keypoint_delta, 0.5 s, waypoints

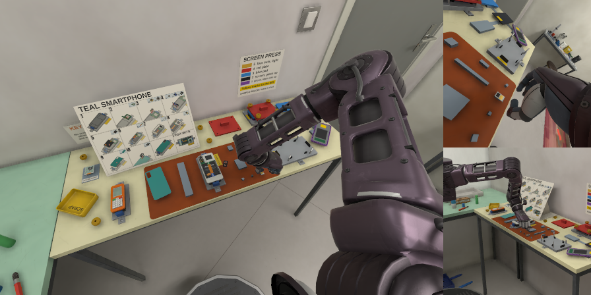R 153 537 365, 0 100 0, 93 0 36, 10, tips 14 23 90, 15 54 91, 5 37 61, -8 34 55, -18 33 50. Base. Head -20 49. Camera 581, 0 75 66, 100 0 0

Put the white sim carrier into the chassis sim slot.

R497516506496500499504500502t500500501i499502501m500500501r500501500l500500501 B500500500
